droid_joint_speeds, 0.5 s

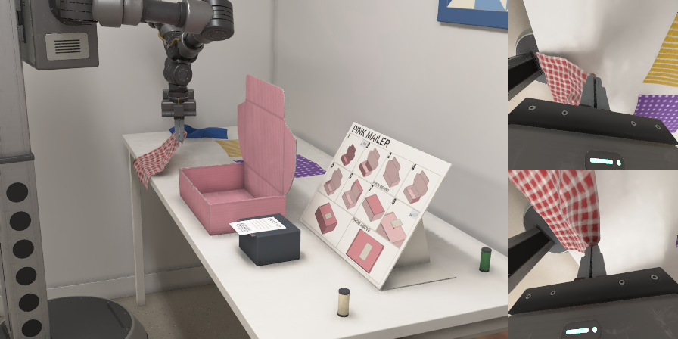R joints 85 11 -117 110 -65 -14 119, 405 -100 905, 0 0 -100, 92 -38 0, 2. L joints 87 9 -120 93 -60 -4 62, 483 93 905, 0 -1 -100, 93 -37 0, 2. Torso joints 857. Base. Camera -376 -2002 1412, 47 84 -29, 87 -49 1

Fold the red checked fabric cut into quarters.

[-0.05, 0.06, 0.02, -0.10, 0.02, 0.00, 0.16, 0.97, 0.00, -0.19, -0.11, -0.46, 0.11, 0.25, -0.49, 0.97, 0.001, 0.000, 0.000, 0.000]
